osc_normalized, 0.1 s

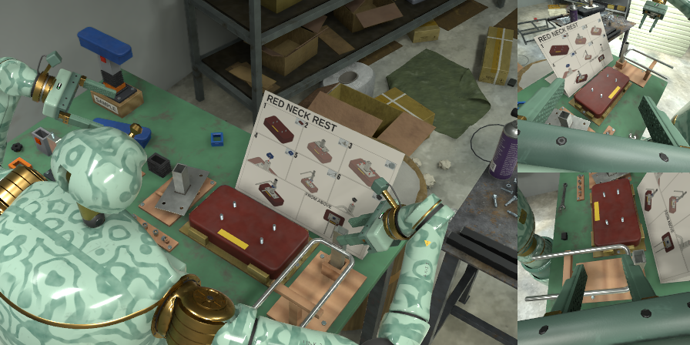R 470 -295 261, -7 74 -67, 100 9 -1, 47. L 336 285 400, 50 -76 -41, -86 -50 -10, 97. Base. Camera -290 -664 1298, 54 44 -72, 61 -79 -2

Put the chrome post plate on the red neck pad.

[0.000, 0.000, 0.000, 0.000, 0.000, 0.000, 0.15, 0.056, -0.001, -0.105, 0.025, 0.023, -0.019, -0.74, 0.000, 0.000, 0.000]
